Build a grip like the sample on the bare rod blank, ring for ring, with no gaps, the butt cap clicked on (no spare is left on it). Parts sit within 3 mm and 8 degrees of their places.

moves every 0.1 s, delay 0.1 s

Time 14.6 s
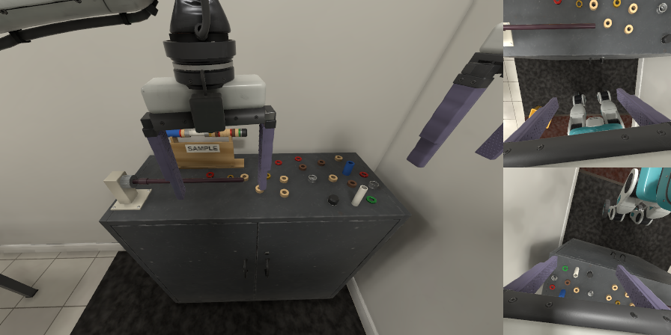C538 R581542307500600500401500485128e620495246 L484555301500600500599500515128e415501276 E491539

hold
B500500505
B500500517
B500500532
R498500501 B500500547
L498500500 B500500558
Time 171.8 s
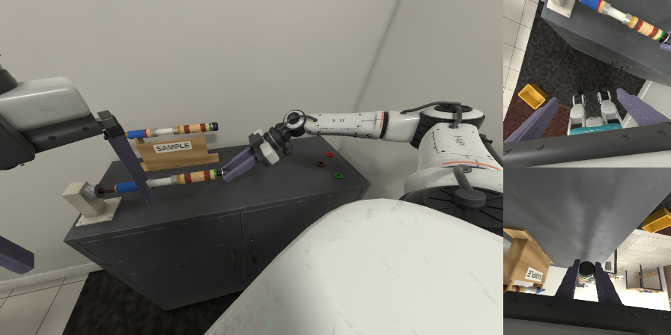C540 R474595350420558482522500403031e592542326 L443555280500600500572500570128e402500219 E456540

R494500498
R495500498
R495500499
R495500499
R494500498
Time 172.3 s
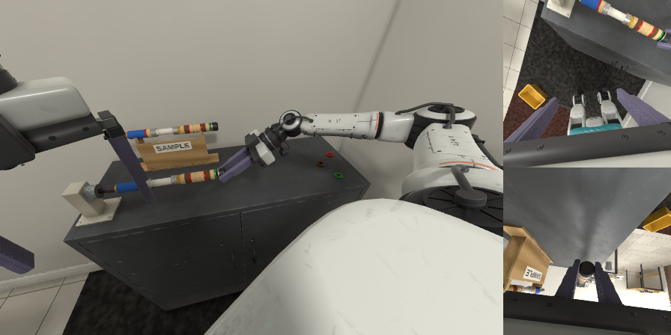C540 R472595350420558482522500403031e590542327 L443555280500600500572500570128e401500219 E456540

R492500498
R491500497
R490501497
R489501497
hold
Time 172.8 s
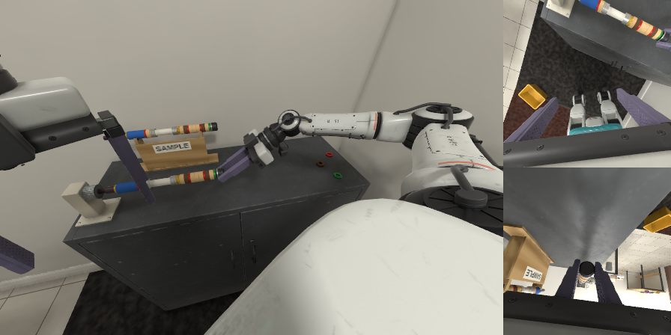C540 R471595350421558482522500402031e589543328 L443554280500600500572500570128e401500219 E456540

R488501496 L497501500
hold
R489501497
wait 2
R493501498
R498501499
R501501499
R503501500 L500500500
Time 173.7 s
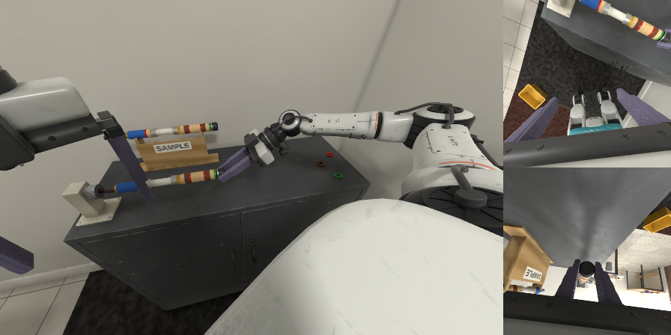C540 R472595350421558482522500402031e591542327 L443555280500600500572500570128e401500219 E456540

hold
R503501500
L501500501
hold
L501500500
hold
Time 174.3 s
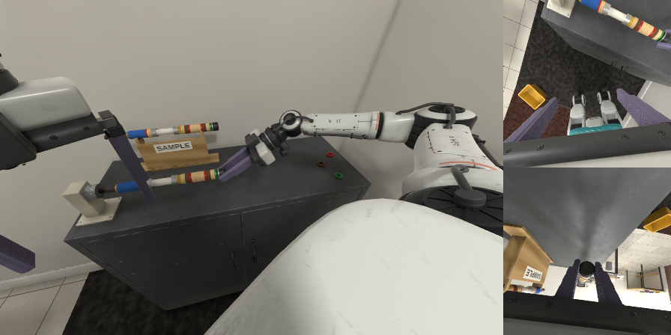C540 R472595350420558482522500402031e591542327 L444555280500600500572500570128e402500219 E456540

hold
hold
R502501500
R500501499500499500519
hold
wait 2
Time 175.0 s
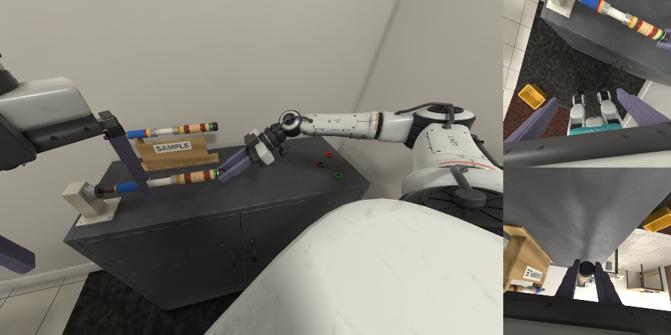C540 R472595350420558482522500403037e591542327 L444555280500600500572500570128e402500219 E456540

hold
hold
R501498501
R508491502
R517482502
R523469499
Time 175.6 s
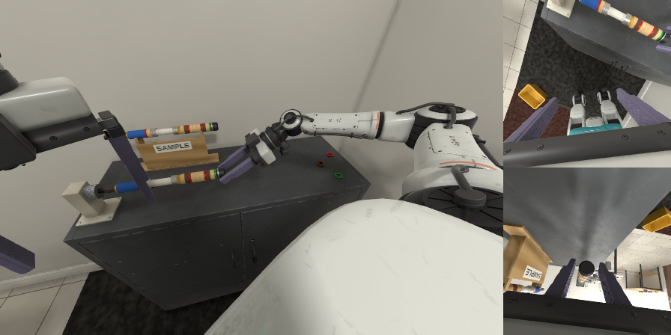C540 R474592350420558482523500403050e593541325 L444555280500600500572500570128e402500219 E456540

R525459496500500500540
R523455494500500500540
R519453491499500500540e515493486
R517452490499500500540e512498487
R516454491500500500540
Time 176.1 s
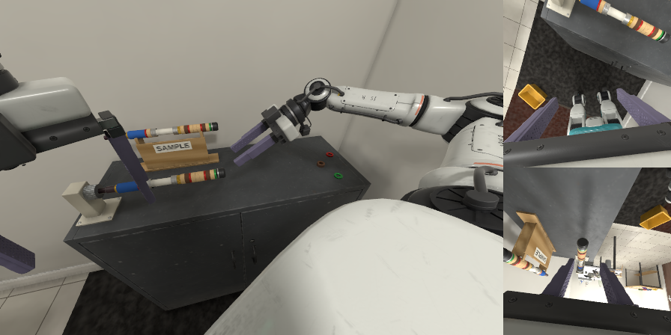C540 R486569347420558482522500402078e603535316 L444555280500600500572500570128e402500219 E456540

R513464492500499500539
R510476495
R505488498 L499500500
hold
hold
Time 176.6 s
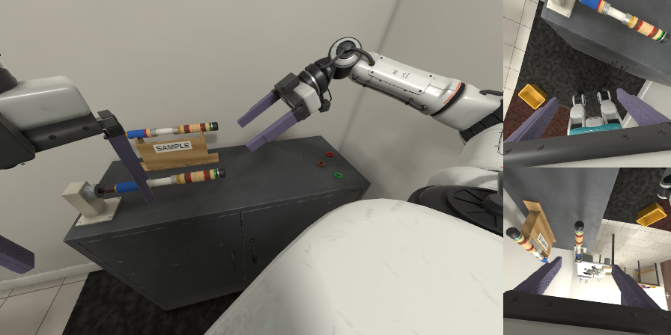C540 R492554344420558482522501403128e604534313 L443554280500600500572500570128e402500219 E456540

hold
R500500500
hold
hold
hold
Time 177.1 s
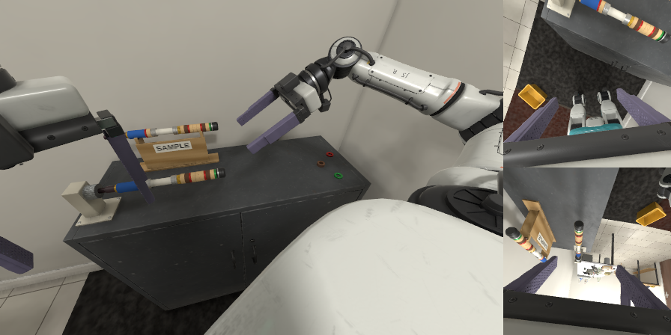C540 R492554344420558482523500403128e604534314 L443554280500600500572500570128e402500219 E456540

hold
hold
hold
hold
hold
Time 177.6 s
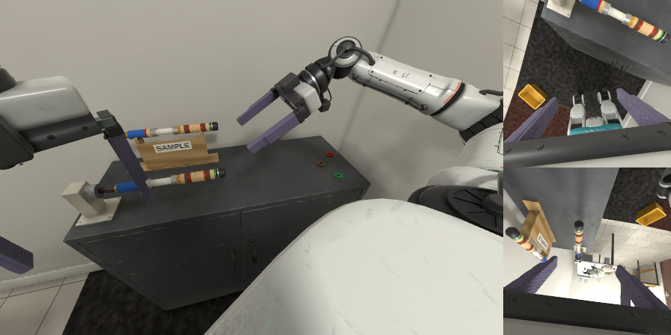C540 R492554344420558482523500403128e604534314 L443554280500600500572500570128e402500219 E456540

done
